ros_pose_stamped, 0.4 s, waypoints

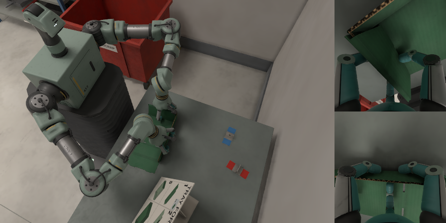R 512 -100 860, 32 18 -93, -48 -82 -32, 41, tips 0 -30 132, 25 13 132, -24 13 130. L 438 42 858, 0 -10 -99, 0 -99 10, 42, tips 0 28 133, 26 -14 132, -25 -15 133. Base. Camera 685 -466 1867, -20 46 -87, 94 33 -4
right_pose: {position: {x: 0.5124, y: -0.1003, z: 0.8599}, orientation: {x: -0.944, y: 0.272, z: -0.133, w: 0.134}}
right_gripper: {position: 0.0415}
right_thumb: {thumb_x: 0.0000, thumb_y: -0.0302, thumb_z: 0.1321}
right_index: {index_x: 0.0253, index_y: 0.0134, index_z: 0.1316}
right_middle: {middle_x: -0.0242, middle_y: 0.0129, middle_z: 0.1297}
left_pose: {position: {x: 0.4380, y: 0.0424, z: 0.8583}, orientation: {x: 0.999, y: -0.002, z: -0.001, w: 0.051}}
left_gripper: {position: 0.0421}
left_thumb: {thumb_x: 0.0000, thumb_y: 0.0283, thumb_z: 0.1326}
left_index: {index_x: 0.0257, index_y: -0.0144, index_z: 0.1324}
left_middle: {middle_x: -0.0253, middle_y: -0.0149, middle_z: 0.1326}
base: {forward: 0.0000, left: 0.0000, turn_left: 0.000}

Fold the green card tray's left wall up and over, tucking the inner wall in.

right_pose: {position: {x: 0.5133, y: -0.1007, z: 0.8524}, orientation: {x: -0.942, y: 0.273, z: -0.142, w: 0.135}}
right_gripper: {position: 0.0402}
right_thumb: {thumb_x: 0.0000, thumb_y: -0.0293, thumb_z: 0.1319}
right_index: {index_x: 0.0236, index_y: 0.0135, index_z: 0.1317}
right_middle: {middle_x: -0.0243, middle_y: 0.0140, middle_z: 0.1311}
left_pose: {position: {x: 0.4381, y: 0.0431, z: 0.8545}, orientation: {x: 1.000, y: -0.002, z: 0.002, w: 0.013}}
left_gripper: {position: 0.0413}
left_thumb: {thumb_x: 0.0000, thumb_y: 0.0271, thumb_z: 0.1325}
left_index: {index_x: 0.0256, index_y: -0.0144, index_z: 0.1329}
left_middle: {middle_x: -0.0251, middle_y: -0.0144, middle_z: 0.1326}
